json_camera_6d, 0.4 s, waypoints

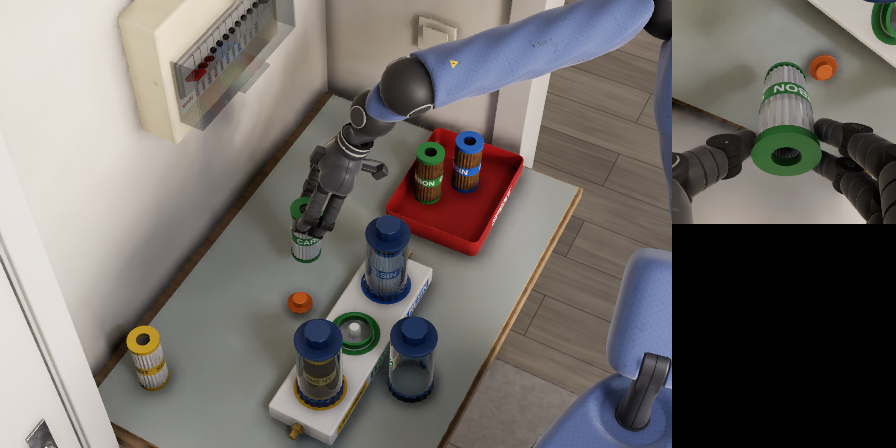R -51 -25 1838, -42 58 70, -1 77 -64, 45, tips 0 -34 176, 15 34 178, -15 33 178. Camera 2472, -1 -63 -77
{"arm": {"position": [-0.051, -0.025, 1.838], "rotation": [0.907, 0.274, 0.319, -0.008, 0.771, -0.637], "gripper": 0.045, "thumb": [0.000, -0.034, 0.176], "index": [0.015, 0.034, 0.178], "middle": [-0.015, 0.033, 0.178]}}

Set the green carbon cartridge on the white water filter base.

{"arm": {"position": [-0.015, 0.019, 1.790], "rotation": [0.826, -0.036, 0.562, 0.428, 0.690, -0.584], "gripper": 0.030, "thumb": [0.000, -0.005, 0.166], "index": [0.015, 0.010, 0.171], "middle": [-0.015, 0.010, 0.171]}}
